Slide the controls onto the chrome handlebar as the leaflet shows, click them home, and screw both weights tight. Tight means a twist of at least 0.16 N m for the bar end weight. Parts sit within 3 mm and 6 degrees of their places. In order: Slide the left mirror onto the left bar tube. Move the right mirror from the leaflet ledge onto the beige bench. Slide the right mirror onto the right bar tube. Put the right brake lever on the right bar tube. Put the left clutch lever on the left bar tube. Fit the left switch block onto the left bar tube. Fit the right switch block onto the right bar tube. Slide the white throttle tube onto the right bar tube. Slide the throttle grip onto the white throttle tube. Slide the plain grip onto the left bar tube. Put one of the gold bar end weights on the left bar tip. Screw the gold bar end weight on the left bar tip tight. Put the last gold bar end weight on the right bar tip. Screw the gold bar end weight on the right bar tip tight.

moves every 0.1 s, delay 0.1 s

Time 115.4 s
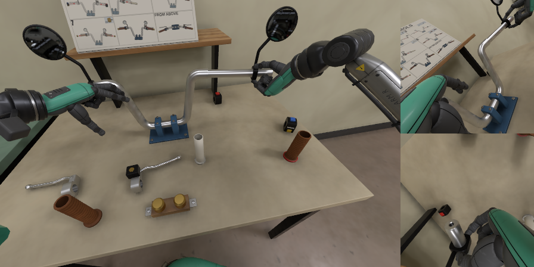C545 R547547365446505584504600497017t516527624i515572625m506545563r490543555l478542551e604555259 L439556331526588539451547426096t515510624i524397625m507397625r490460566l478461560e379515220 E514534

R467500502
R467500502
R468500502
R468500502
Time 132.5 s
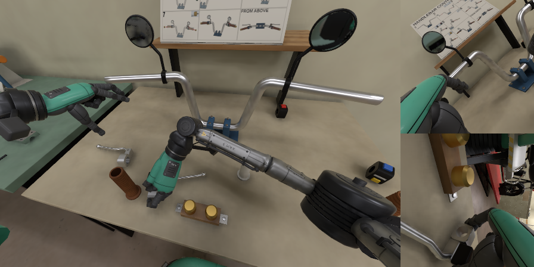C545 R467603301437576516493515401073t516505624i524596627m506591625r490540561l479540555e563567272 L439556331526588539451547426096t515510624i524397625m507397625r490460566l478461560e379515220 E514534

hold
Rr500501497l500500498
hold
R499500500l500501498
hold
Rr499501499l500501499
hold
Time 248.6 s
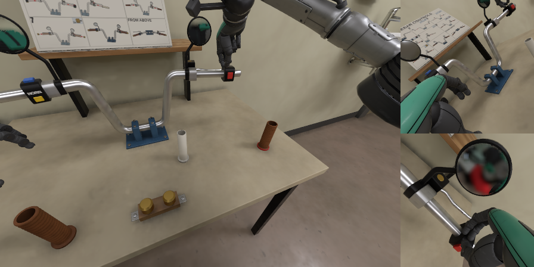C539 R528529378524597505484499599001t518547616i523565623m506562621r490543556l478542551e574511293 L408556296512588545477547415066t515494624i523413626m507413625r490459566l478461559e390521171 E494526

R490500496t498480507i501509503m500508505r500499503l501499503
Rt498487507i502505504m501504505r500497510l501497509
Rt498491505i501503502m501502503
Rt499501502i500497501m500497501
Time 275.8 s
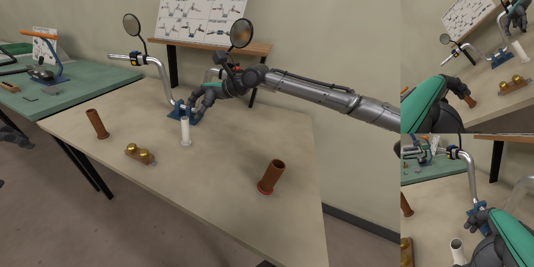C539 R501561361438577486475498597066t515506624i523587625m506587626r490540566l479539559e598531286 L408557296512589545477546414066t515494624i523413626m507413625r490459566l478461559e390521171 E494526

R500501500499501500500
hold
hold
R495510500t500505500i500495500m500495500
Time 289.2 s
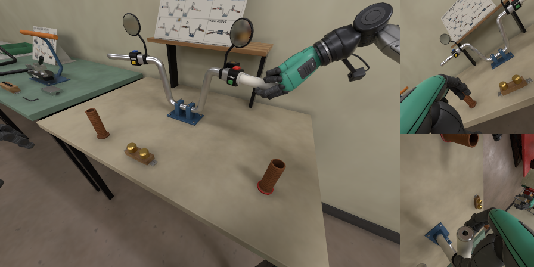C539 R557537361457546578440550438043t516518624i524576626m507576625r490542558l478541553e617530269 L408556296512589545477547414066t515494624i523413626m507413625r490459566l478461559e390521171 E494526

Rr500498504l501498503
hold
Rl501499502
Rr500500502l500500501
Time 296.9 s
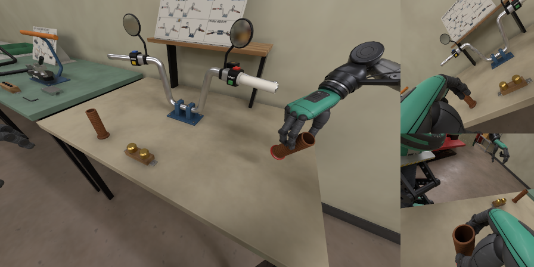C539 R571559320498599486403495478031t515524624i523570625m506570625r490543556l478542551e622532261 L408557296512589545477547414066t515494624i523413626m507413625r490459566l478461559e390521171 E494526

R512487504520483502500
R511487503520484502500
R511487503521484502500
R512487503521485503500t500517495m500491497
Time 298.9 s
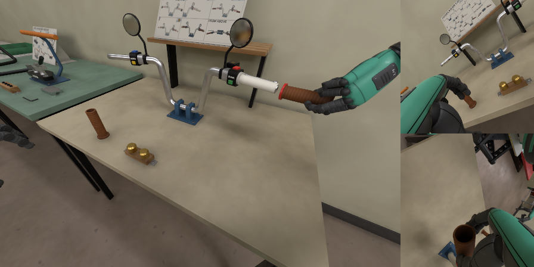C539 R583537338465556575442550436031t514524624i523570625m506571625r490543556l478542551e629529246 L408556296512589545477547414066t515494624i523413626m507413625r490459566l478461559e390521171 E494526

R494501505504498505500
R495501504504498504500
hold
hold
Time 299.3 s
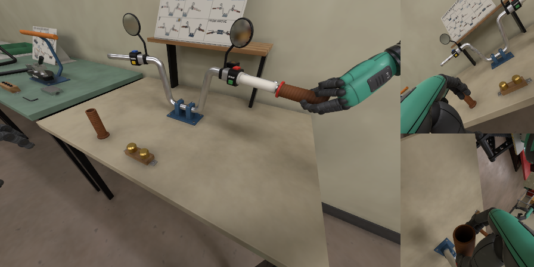C539 R581537340461551577441550437031t515524624i523570625m506570625r490543556l478542551e629529246 L408556296512589545477547414066t515494624i523413626m507413625r490459566l478461559e390521171 E494526

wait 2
R499499500
R498499501
R497499502
R496500503500501500500
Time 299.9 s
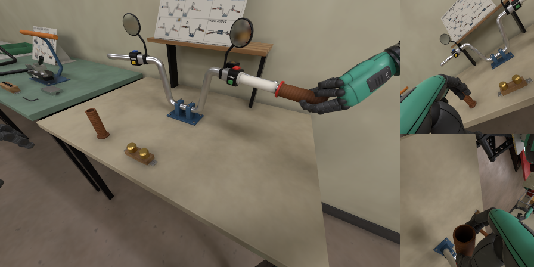C539 R580537340461551577441550437031t515524624i523570625m506570625r490543556l478542551e629529246 L408556296512589545477547414066t515494624i523413626m507413625r490459566l478461559e390521171 E494526

R496500503
R496500503
R496499503
R496499503
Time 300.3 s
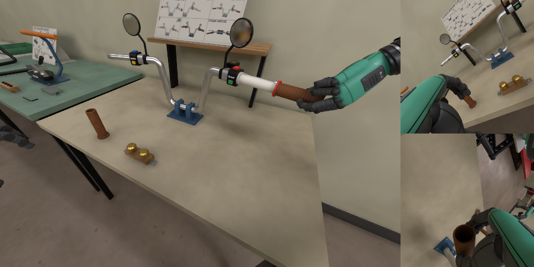C539 R579537341462551577440550437031t515524624i523570625m506570625r490543556l478542551e628529247 L408556296512589545477547414066t515494624i523413626m507413625r490459566l478461559e390521171 E494526

R497499503
R498500502
hold
R499500500
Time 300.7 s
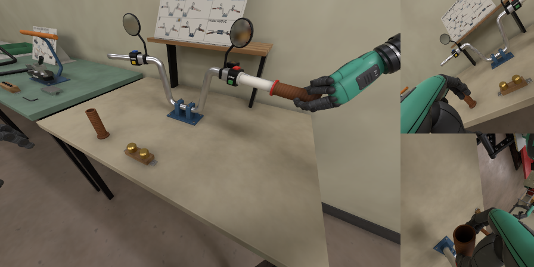C539 R577537342462551577440550437031t515524624i523570625m506570625r490543556l478542551e628530249 L408556296512589545477547414066t515494624i523413626m507413625r490459566l478461559e390521171 E494526

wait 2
R500499500
R496499504
R488499511500499500500e495497513
R481499517
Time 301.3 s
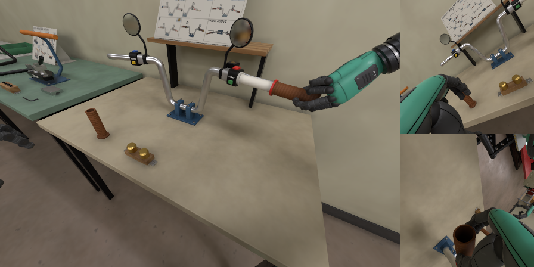C539 R577537343462551577440550437031t515524624i523570625m506570625r490543556l478542551e627530250 L408556296512589545477547415066t515494624i523413626m507413625r490459566l478461559e390521171 E494526

R476499521
R475500522
R475499522
R477498520
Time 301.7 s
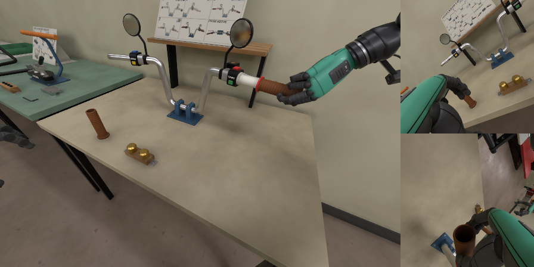C539 R568537351461551576441550436031t515524624i523570625m506570625r490543556l478542551e623529259 L408557296512589545477547414066t515494624i523413626m507413625r490459566l478461559e390521171 E494526

R479499518
R484499514
hold
hold
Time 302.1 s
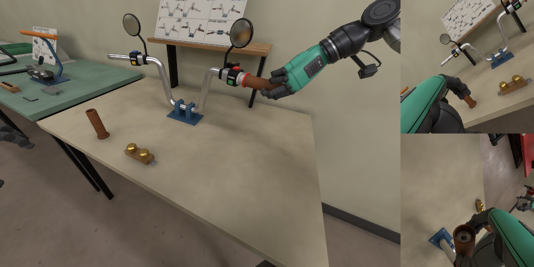C539 R559537359461551576441550436031t515524624i523570625m506570625r490543556l478542551e617529268 L408557296512589545477546414066t515494624i523413626m507413625r490459566l478461559e390521171 E494526

hold
hold
hold
R499499500t501521494i499490498m500489496
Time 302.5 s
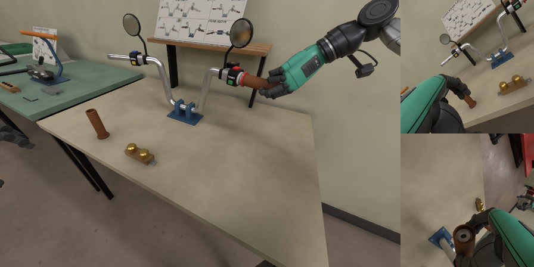C539 R559537359461551577441550437031t515524624i523570625m506570625r490543556l478542551e617529268 L408557296512589545477547414066t515494624i523413626m507413625r490459566l478461559e390521171 E494526

R498499501t503533488i498484495m499483493l501499501
R497499502t503536486i498482495m499481492
R496499503t504537485i498481494m499480492
R495499503
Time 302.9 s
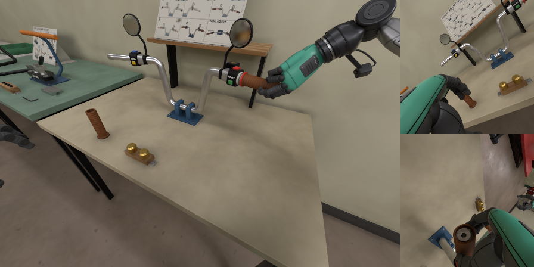C539 R558537360461551577441550437029t515525624i524569625m506570625r490543556l478541551e617529269 L408556296512589545477547414066t515494624i523413626m507413625r490459566l478461559e390521171 E494526

R495499503l500501500
R496499503
R496499503
R494499504
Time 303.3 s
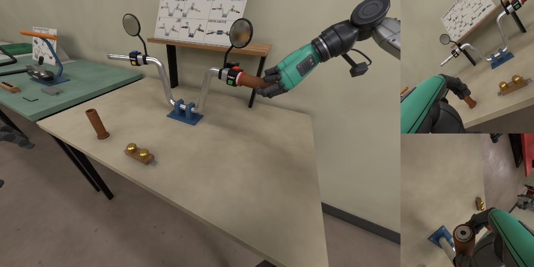C539 R557537361461551577441550437029t516525624i524569625m506570625r490543556l478542551e615529271 L408556296512588545477547415066t515494624i523413626m507413625r490459566l478461559e390521171 E494526

R493500506
R492500507
R491500507
R489500508
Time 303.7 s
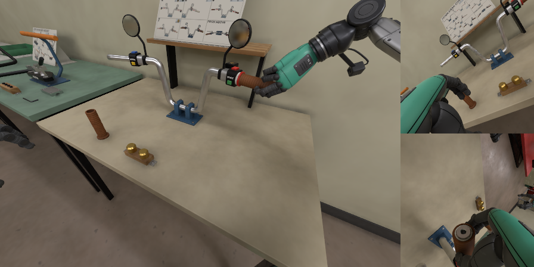C539 R556537362461551576441550436029t517525624i525569625m506570625r490543556l478542551e614529272 L408556296512588545477547415066t515494624i523413626m507413625r490459566l478461559e389522171 E494526

R488500510
R498500502500500500500 B500500500
R498500501
hold
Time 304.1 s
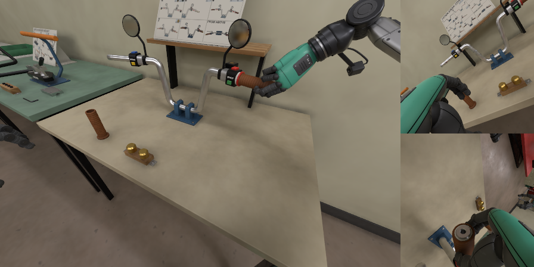C539 R556537362461552576441550436029t517525624i524569625m506570625r490543556l478542551e614529272 L408556296512589545477547415066t515494624i523413626m507413625r490459566l478461559e390521171 E494526

hold
hold
hold
R496500502501500501500
hold
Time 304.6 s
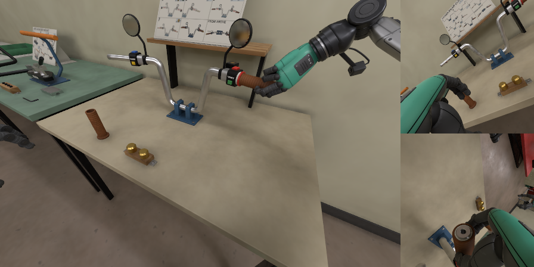C539 R556537362461552576441550436029t517525624i524569625m506570625r490543556l478542551e614529272 L408556296512588545477547415066t515494624i523413626m507413625r490459566l478461559e390521171 E494526

hold
R499500500500500500500
hold
hold
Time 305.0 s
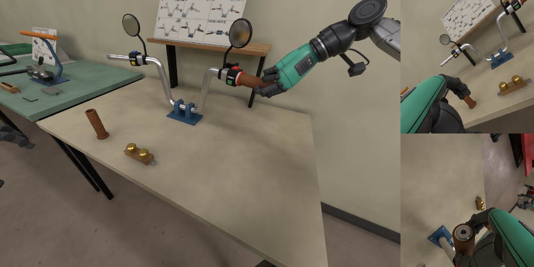C539 R556537362461551577441550437029t517525624i524569625m506570625r490543556l478542551e615529271 L408556296512589545477547415066t515494624i523413626m507413625r490459566l478461559e390521171 E494526

hold
R500499500
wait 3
Rt503535486m499482493
R499500500t501518495i499491498m500491497
Rt500499500i500500501m501500500
Ri500501500m500501500
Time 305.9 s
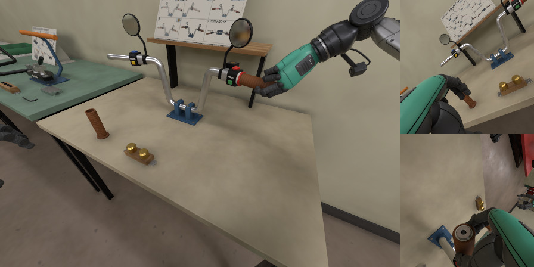C539 R557537361461551577441550436030t517525624i524570625m506570625r490543556l478542551e615529271 L408556296512589545477547414066t515494624i523413626m507413625r490459566l478461559e390521171 E494526

R500500500t500499500i500502500m500502500
Rt500499500m500502500
Rt500498500i500503500m500503500
Rt499490500i499509500m500508500r500500503l500500502
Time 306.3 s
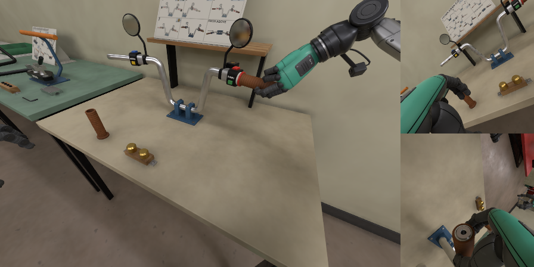C539 R557537361461551577441550437035t517522624i525572625m506573625r490543556l478542551e615529271 L408557296512589545477547414066t515494624i523413626m507413625r490459566l478461559e390521171 E494526

Rt498490500i499509500m500508500r500498506l501498505
Rt498493500i499505500m500505500r500499503l501497504
Rr500498505l501498504
Rr500499504l500500503
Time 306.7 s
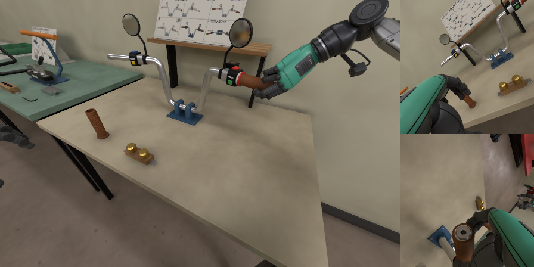C539 R557537361461551577441550437053t516513624i524581625m506581625r490542561l479540555e615529271 L408557296512589545477547414066t515494624i523413626m507413625r490459566l478461559e390521171 E494526

Rr500499504
R503495493l500500502
R509488483r500500502
R519482470499501501500
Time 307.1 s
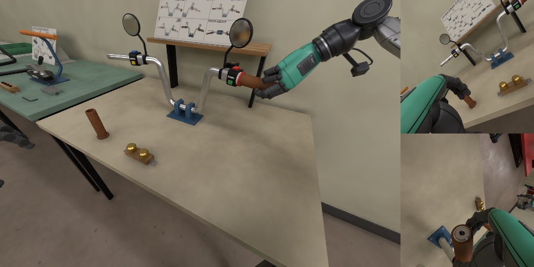C539 R557536360461551577441550437053t515512624i523580625m506581625r490540565l478540559e616529270 L408557296512589545477546414066t515494624i523413626m507413625r490459566l478461559e390521171 E494526

R529479459498503502500i500501500
R529482457494508504500
R522489463488515507500
R511497473483519508500
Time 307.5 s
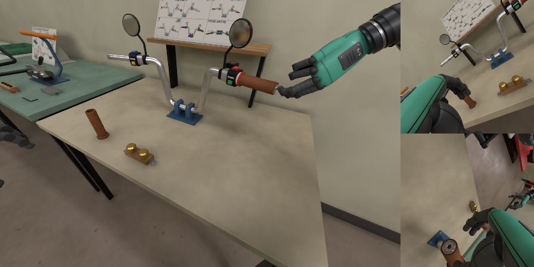C539 R568529344465553577434544439053t515512624i523581625m506581625r490541566l478540559e624528258 L408556296512588545477547415066t515494624i523413626m507413625r490459566l478461559e390521171 E494526

R504503481482520508500
R499507486483521507500
R498509489483522507500
R497510490484522507500
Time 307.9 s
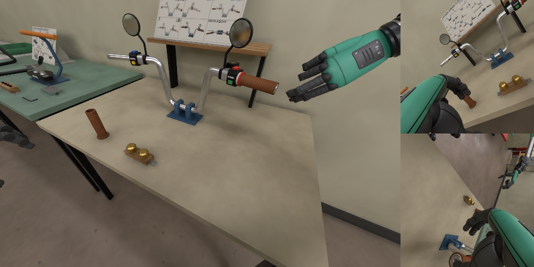C539 R570531335482570569412520457053t515512624i523581625m506581625r490541566l478540559e628528249 L408557296512589545477547414066t515494624i523413626m507413625r490459566l478461559e390521171 E494526

R498512491486522507500
R498513491487523507500
R499514490488524508500
R500514490490524509500
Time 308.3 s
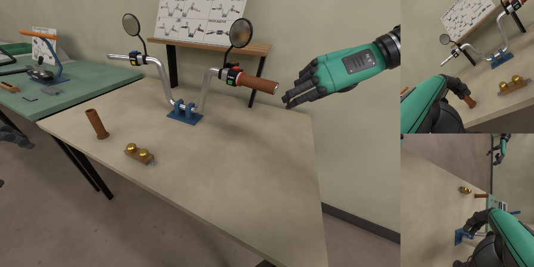C539 R569536332493580559402505481053t515512624i523581625m506581625r490541566l478540559e629529245 L408557296512589545477547414066t515494624i523413626m507413625r490459566l478461559e390521171 E494526

R502514489491524511500
R504514489492524512500
R505514489494524513500
R506515488495524513500e503500465
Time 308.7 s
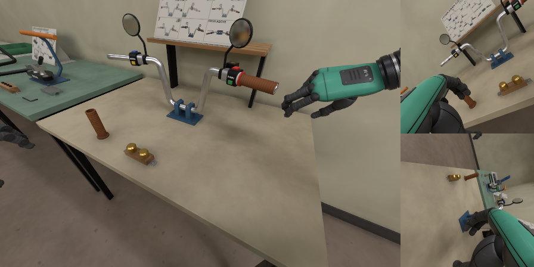C539 R570543327499586550402489516053t515512624i523581625m506581625r490541566l478540559e631528234 L408557296512589545477547414066t515494624i523413626m507413625r490459566l478461559e390521171 E494526

R508515488495523514500
R509515487496522516500
R511515487496522517500
R513515486496522517500
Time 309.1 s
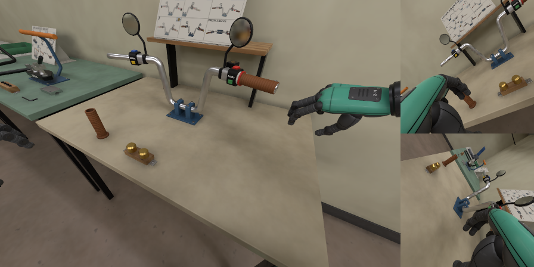C539 R574549322496589546417472547053t515512624i523581625m506581625r490541566l478540559e632528219 L408556296512589545477547414066t515494624i523413626m507413625r490459566l478461559e390521171 E494526

R514514485496521518500
R514513486496520518500e491497462
R514512487496519517500e490497467
R512509489496516514500
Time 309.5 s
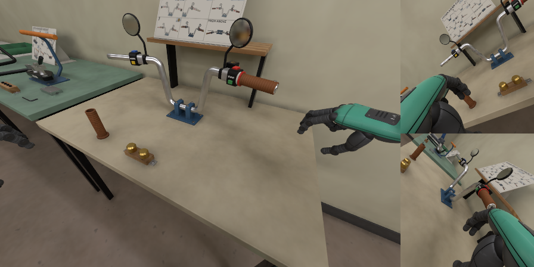C539 R579555316486589544444457570053t515512624i523581625m506581625r490541566l478540559e629526203 L408556296512588545477547415066t515494624i523413626m507413625r490459566l478461559e390522171 E494526

R508507491496512511500
R504503495497508507500
R502501498
hold
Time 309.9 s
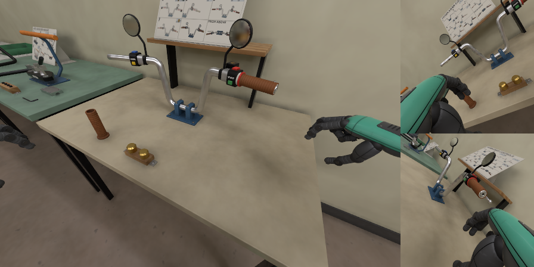C539 R582557313480588543462453580053t515512624i523581625m506581625r490541566l478540559e626524194 L408557296512589545477547414066t515494624i523413626m507413625r490459566l478461559e390521171 E494526

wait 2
B501502499
B503508497
B507516493
R498499500500500500500 B511525489
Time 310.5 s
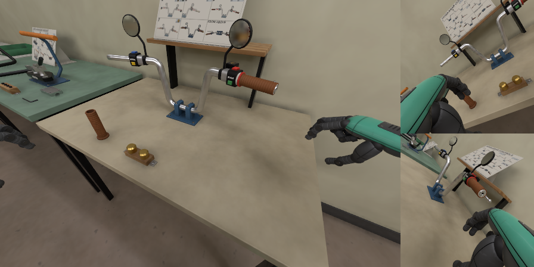C539 R582558313480588542462453580053t515512624i523581625m506581625r490541566l478540559e625524194 L408556296512588545477547415066t515494624i523413626m507413625r490459566l478461559e389521171 E494526

R497499501 B514533485
B517541482
B520547478
B523553475
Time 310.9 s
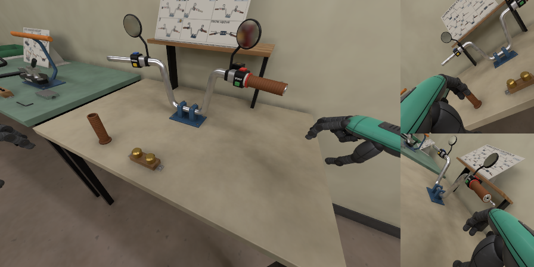C539 R582557313480588543462453580053t515512624i523581625m506581625r490541566l478540559e625524194 L408557296512589545477547415066t515494624i523413626m507413625r490459566l478461559e390521171 E494526

B526558473
B528562472
B529565471
B530567470
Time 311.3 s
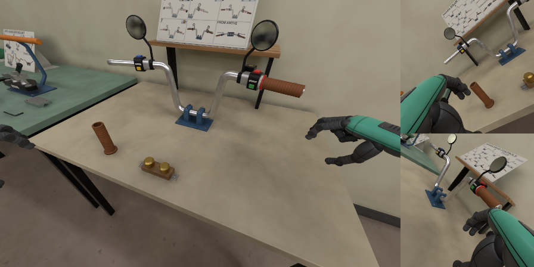C539 R582557313480588543462453580053t515512624i523581625m506581625r490541566l478540559e625524194 L408557296512588545477547415066t515494624i523413626m507413625r490459566l478461559e390521171 E494526

B530568469
B530567468
B530566469
B529564471
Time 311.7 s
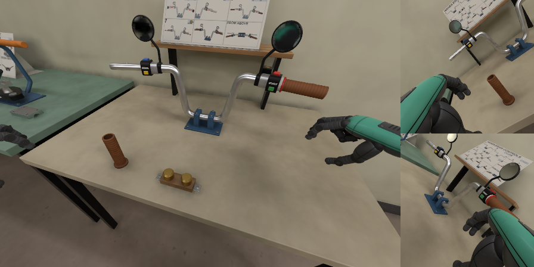C539 R582557313480588543462453580053t515512624i523581625m506581625r490541566l478540559e626524194 L408557296512589545477547414066t515494624i523413626m507413625r490459566l478461559e390521171 E494526

B527561473
B524556474
B522551477
B519544480
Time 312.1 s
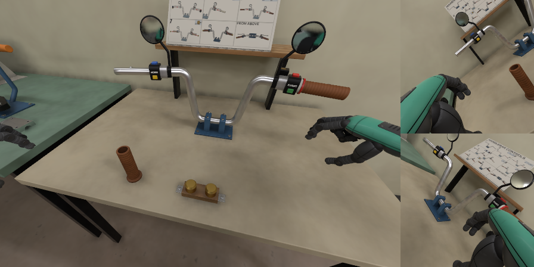C539 R582557313480588542462453580053t515512624i523581625m506581625r490541566l478540559e626524194 L408557296512589545477547414066t515494624i523413626m507413625r490459566l478461559e390521171 E494526

B516537483
B513529486
B510522490
B506513494
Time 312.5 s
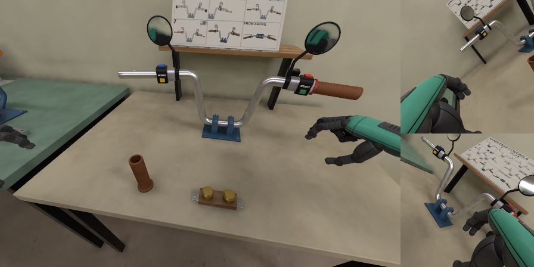C539 R582557313480588542462453580053t515512624i523581625m506581625r490541566l478540559e626523194 L408557296512589545477546414066t515494624i523413626m507413625r490459566l478461559e390521171 E494526

hold
hold
hold
hold
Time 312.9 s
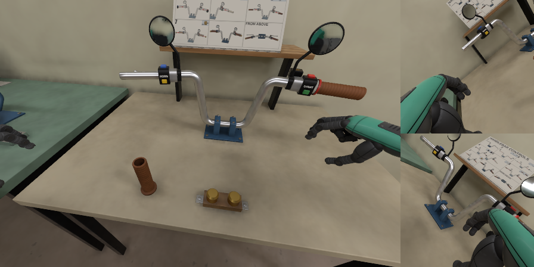C539 R582557313480588542462453580053t515512624i523581625m506581625r490541566l478540559e626524194 L408557296512589545477547414066t515494624i523413626m507413625r490459566l478461559e390521171 E494526

hold
hold
hold
hold
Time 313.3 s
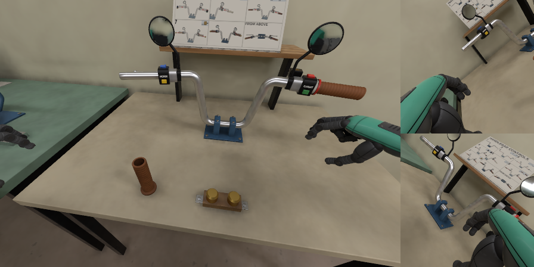C539 R582557313480588542462453580053t515512624i523581625m506581625r490541566l478540559e626524194 L408557296512589545477547414066t515494624i523413626m507413625r490459566l478461559e390521171 E494526

L509501503496499496500t500497500i500502500m500502500
L519502507492498491500t501490500i500503500m500505500r500500499l501500499
L534505511489498487500t500499500i501500500m500502500l501500500
L545506514486497484500t500492500i500504500m500505500
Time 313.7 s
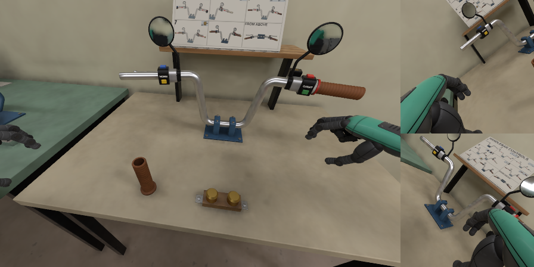C539 R582557313480588543462453580053t515512624i523581625m506581625r490541566l478540559e625524194 L413557298519590539482542411058t515488625i523415626m507416625r490459566l479461559e387517177 E494526

L549505515484496482500t500503500i500500499m500499500
L547503515484496480500t500503500
L544497515484496480500i500498500
L543493515484496480500
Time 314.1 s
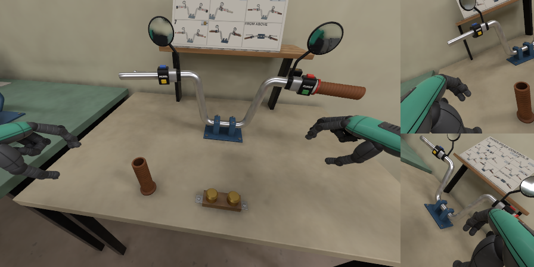C539 R582557313480588542462453580053t515512624i523581625m506581625r490541566l478540559e625524194 L431559303538590522493527404058t515489625i523416625m507416625r490459566l479461559e381514190 E494526

L543495515485496482500
L542502514486496484500
L534512510490497488500
L522518505495498493500
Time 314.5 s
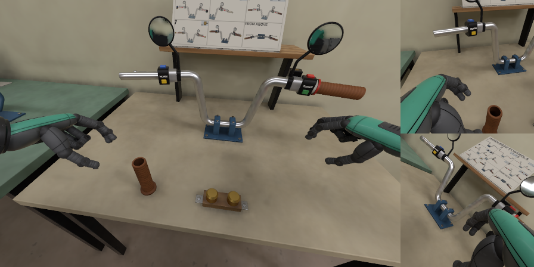C539 R582557313480588542462453580053t515512624i523581625m506581625r490541566l478540559e625524194 L450558308559580506503505400061t515491625i524415626m507415625r490459566l479461559e376527209 E494526

L511514501
L504505499500500499500
hold
hold
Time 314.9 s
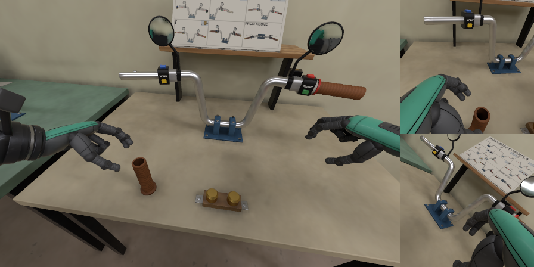C539 R582557313480588542462453580053t515512624i523581625m506581625r490541566l478540559e625524194 L457563309564576503505500400061t515491625i524415626m507415625r490459566l479461559e375532215 E494526

hold
hold
L499500500
hold
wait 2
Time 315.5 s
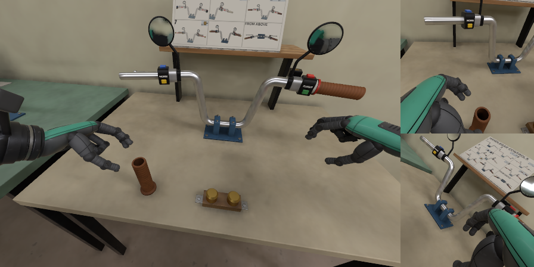C539 R582557313480588542462453580053t515512624i523581625m506581625r490541566l478540559e625524194 L456563309564576503505500400061t515491625i524415626m507415625r490459566l479461559e375532215 E494526

L505511501t500497500i500501500m500501500
L511523501t501486499i500506500m500506499r500500499l500500499
L515531501t500497500i500501500m500502500r500501500l500500501
L514532501500499500500t500502500i500501500r500500501l500500501
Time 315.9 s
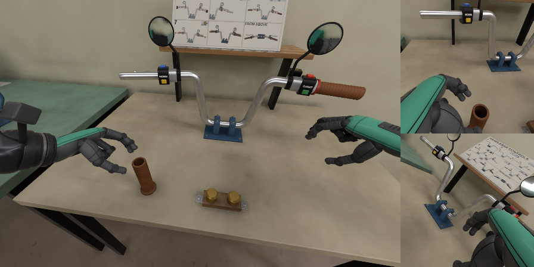C539 R582557313480588542462453580053t515512624i523581625m506581625r490541566l478540559e625524194 L459569310564576503504500400050t516484624i523418626m507419625r490459565l479461559e375534217 E494526

L512528500i500499500m500498501r500500501
L510521500
L506512500
Lt500501500
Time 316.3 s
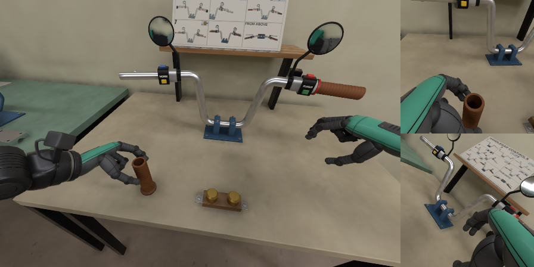C539 R582557313480588542462453580053t515512624i523581625m506581625r490541566l478540559e625524194 L464580310564576503505500400057t515489625i524417626m507417626r490460566l479461560e376541221 E494526

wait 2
L500500499t500494500i500505500m500506500
L500501499t500488500i500511500m500512500
Lt500488500i500512500m500512500
Lt500490500i500511500m500506500
